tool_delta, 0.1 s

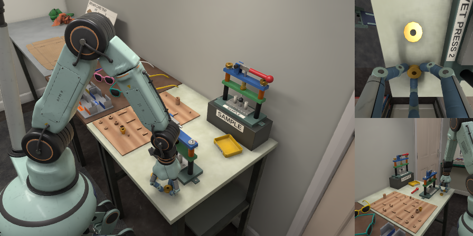R -34 803 623, 0 100 1, 99 0 16, 30, tips 0 -22 147, 20 12 147, -21 12 146. Base. Camera 813, 0 61 79, 100 0 0

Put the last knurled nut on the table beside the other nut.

R500500500500500500523t500485500i513508499m487507500 B500500500
